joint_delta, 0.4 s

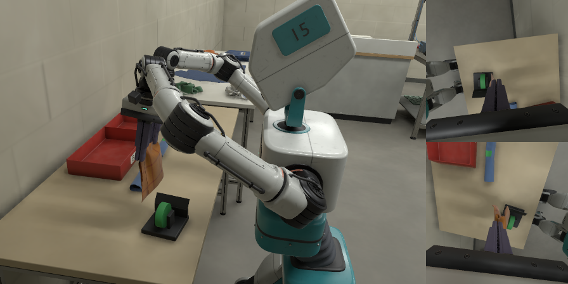R joints 122 24 -94 84 115 -92 -28, 485 -67 287, 14 12 -98, -99 1 -14, 2. L joints 125 13 -99 77 114 -98 -28, 486 53 287, 14 7 -99, 99 -1 14, 2. Torso joints 293. Base. Camera 166 945 770, 11 -90 -42, -99 -15 5

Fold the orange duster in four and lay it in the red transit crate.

R498499499496500500497498 L498499499496499500498498 B454500500
